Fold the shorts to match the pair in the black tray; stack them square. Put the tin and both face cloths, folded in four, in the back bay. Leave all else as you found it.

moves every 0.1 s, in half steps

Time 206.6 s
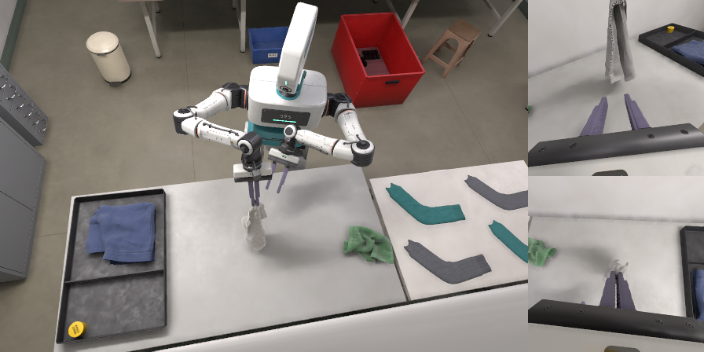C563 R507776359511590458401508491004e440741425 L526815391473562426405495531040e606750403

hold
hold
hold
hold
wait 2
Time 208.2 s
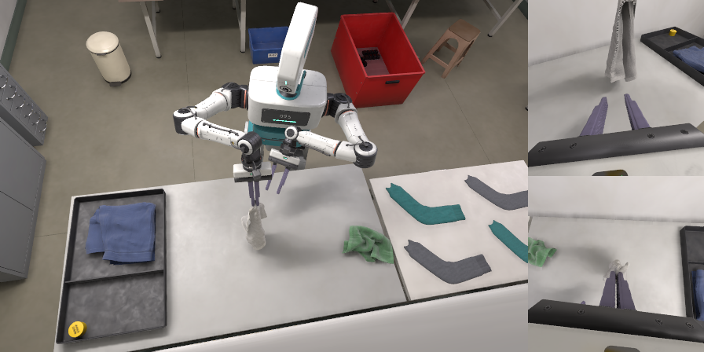C563 R507776359511590458401508491004e440741425 L526815390471565430404484525040e610753403

L501504493515490520500
L499506494516488521500
L499506494519486521500
L498506493521486522500
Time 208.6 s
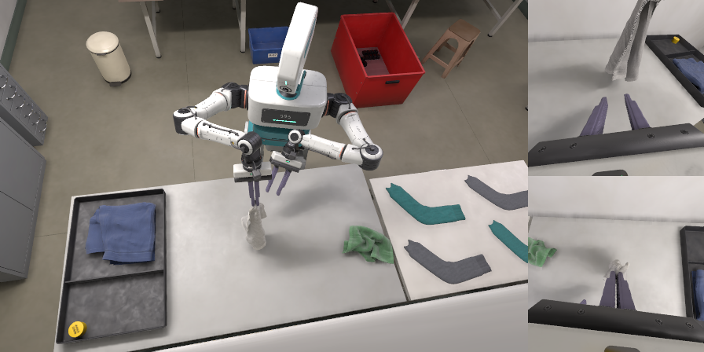C563 R507776359511590458401508491004e440741425 L526816388467569435406467513040e617757403

L499506492521486525500
L501506493521486525500
L501506493519486524500
L498504493519486524500
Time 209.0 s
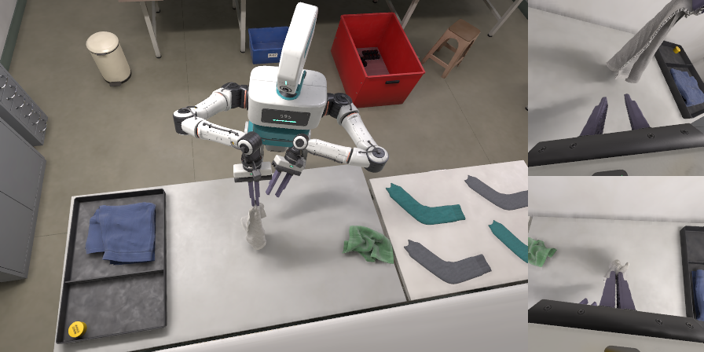C563 R507776359511590458401508491004e440741425 L526818387461572443414450496040e625764405

L498504493521486525500
L499504492521486525500
L499506492519486524500
L498504493519486524500
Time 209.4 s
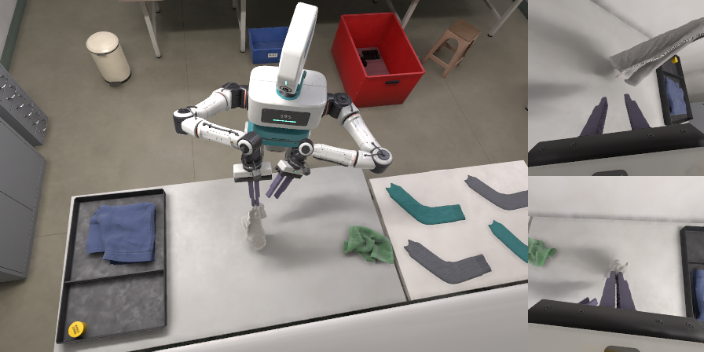C563 R507776359511590458401508491004e440741425 L526819385453572449426437478040e632770407

L499504494521486525500
L499504492521486525500
L499504492519486524500
L499502492519486524500e526520516
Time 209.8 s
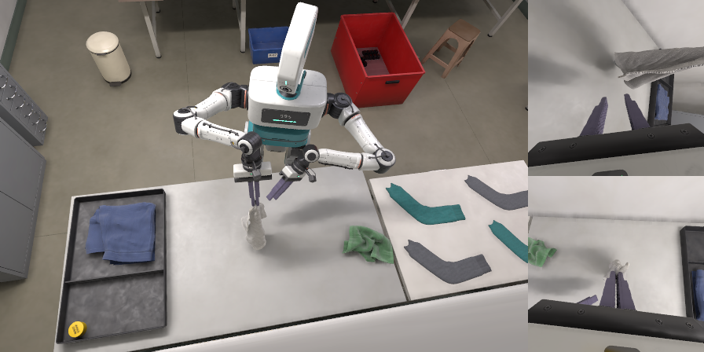C563 R507776359511590458401508491004e440741425 L526820383445570455442429460040e638776410

L499504492519486524500
L498502493521486525500
L499502492521486525500
L499502492519486524500
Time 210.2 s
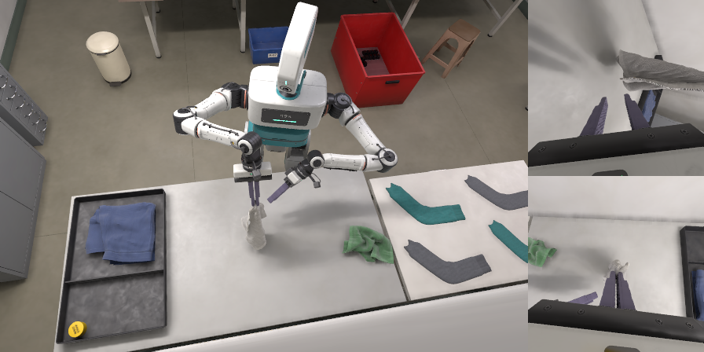C563 R507776359511590458401508491004e440741425 L526820381437566460461428443040e643781414

L498502493519486524500
L499502492521486525500
L499502489521486525500
L499502489521486522500
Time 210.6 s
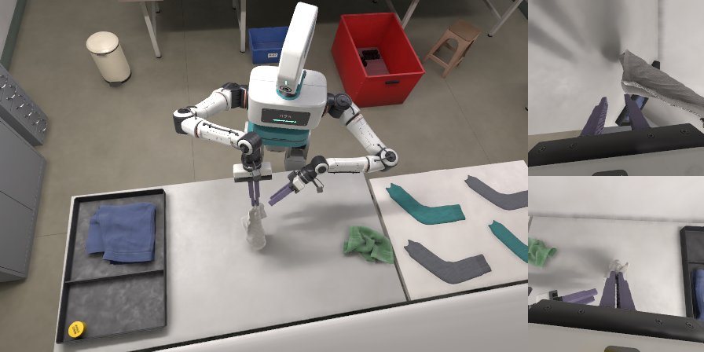C563 R507776359511590458401508491004e440741425 L525821379429560462481433428040e647786418

L499502492519486524500
L499502492521486525500
L500502490521486525500e510518516
L499500489519484524500e510516513
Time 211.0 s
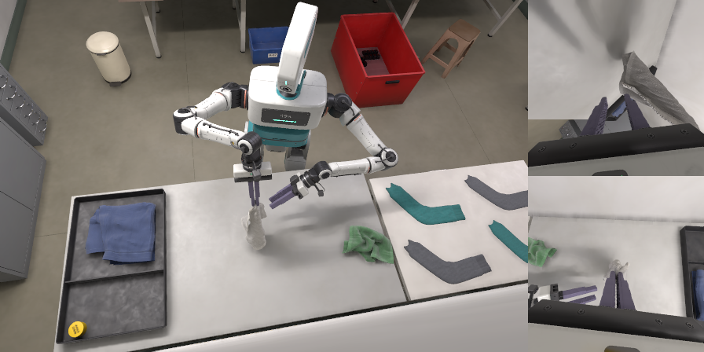C563 R507776359511590458401508491004e440741425 L525821377423552463501444417040e649791422

L500502490519484524500e507524516
L500502490519486524500
L500502490519486524500
L500500490521486525500
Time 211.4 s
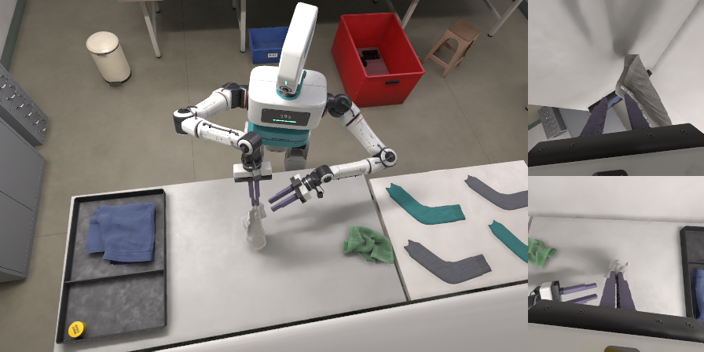C563 R507776359511590458401508491004e440741425 L525822375419544462520459411040e651796425

L500500487521486525500
L502502488519486524500
L500500490518486522500
L500500490519486521500
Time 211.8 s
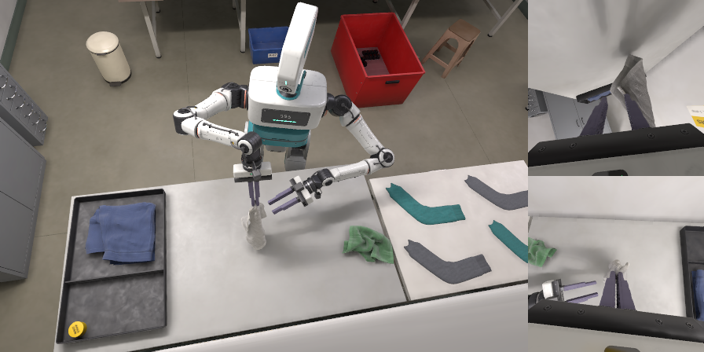C563 R507776359511590458401508491004e440741425 L525822373416535459535478409040e651803429

L500502490518488520500
L501500493513490516500
L501500493510492513500
L499500494510494513500
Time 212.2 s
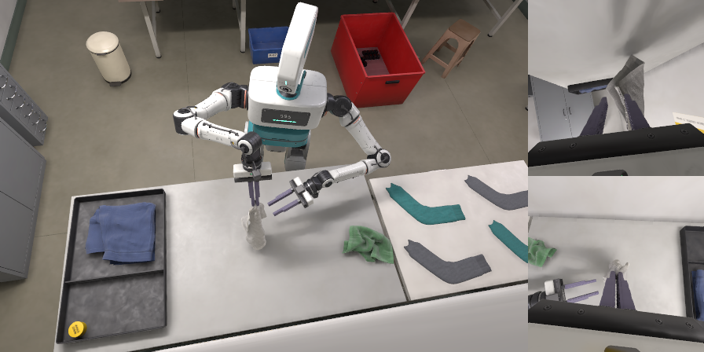C563 R507776359511590458401508491004e440741425 L525822371415529456544493411040e651809432

L501502496508494509500
L503502497505496507500
hold
hold
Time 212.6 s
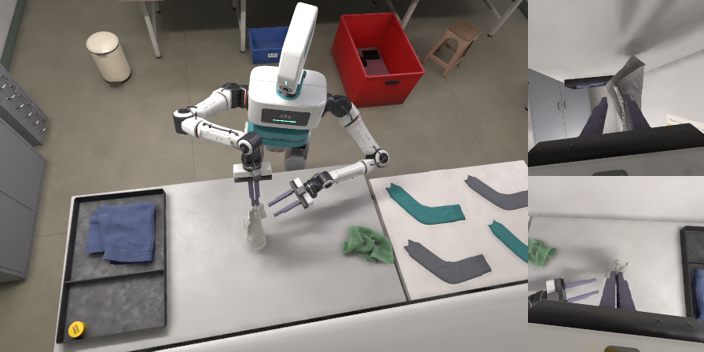C563 R507776359511590458401508491004e440741425 L526822370415526455547500412040e650811434

hold
L489504494
L477508487
L471510481e472510480
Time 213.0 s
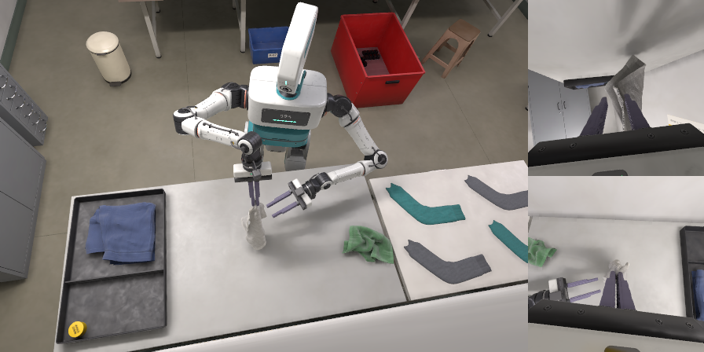C563 R507776359511590458401508491004e440741425 L523823369415526455547500412040e648812433

L470512480e471510479
L468512479e468512479
L468514479e467512480
L474512481503498500500
